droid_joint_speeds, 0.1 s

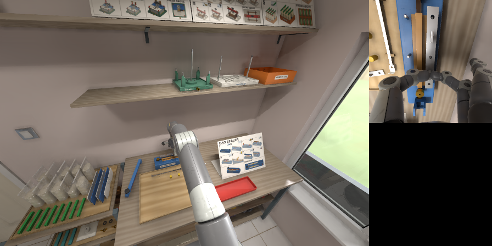R joints -1 64 -5 55 -13 69 -22, 802 -13 87, 5 0 -100, 100 0 5, 0, tips 0 -13 157, 30 101 174, 0 8 159, -30 101 174. Torso joints 795. Base. Camera 26 131 886, 81 -25 -53, -29 -96 0

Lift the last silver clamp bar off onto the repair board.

[0.00, -0.08, -0.01, -0.04, -0.05, 0.14, -0.05, 1.00, 0.000, 0.000, 0.000, 0.000, 0.000, 0.000, 0.000, 0.000, 0.000, 0.000, 0.000, 0.000, 0.000, 0.000, 0.000, 0.00]
